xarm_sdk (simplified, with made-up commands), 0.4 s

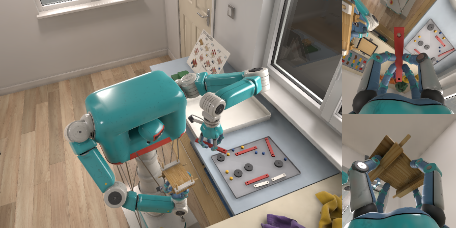R 384 0 303, -1 0 100, 100 0 1, 93, tips 0 -53 123, 39 0 123, 0 53 123, -41 0 124. L 360 172 378, 1 1 -100, -97 26 -1, 22, tips 0 18 122, 17 0 122, 0 -17 122, -18 0 122. Base. Camera 919 -254 1203, -66 31 -68, 48 88 -6
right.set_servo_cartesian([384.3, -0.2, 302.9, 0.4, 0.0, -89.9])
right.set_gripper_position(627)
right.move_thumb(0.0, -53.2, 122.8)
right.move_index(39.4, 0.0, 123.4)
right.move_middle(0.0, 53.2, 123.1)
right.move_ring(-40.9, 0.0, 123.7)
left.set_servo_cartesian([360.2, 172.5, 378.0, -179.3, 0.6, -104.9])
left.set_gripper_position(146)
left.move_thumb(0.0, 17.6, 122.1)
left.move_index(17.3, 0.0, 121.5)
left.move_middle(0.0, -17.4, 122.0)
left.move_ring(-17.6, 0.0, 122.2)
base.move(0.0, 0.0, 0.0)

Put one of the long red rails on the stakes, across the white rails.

right.set_servo_cartesian([384.3, -0.3, 303.1, 0.4, 0.0, -89.9])
right.set_gripper_position(529)
right.move_thumb(0.0, -12.2, 112.9)
right.move_index(-9.6, 3.0, 93.4)
right.move_middle(0.0, -1.8, 102.1)
right.move_ring(9.1, 3.0, 94.7)
left.set_servo_cartesian([365.9, 59.9, 404.0, -179.3, 1.0, -122.4])
left.set_gripper_position(47)
left.move_thumb(0.0, 10.6, 118.9)
left.move_index(8.1, 0.5, 117.9)
left.move_middle(0.0, -7.1, 117.1)
left.move_ring(-6.3, 0.0, 117.0)
base.move(-0.1, 0.0, 0.0)
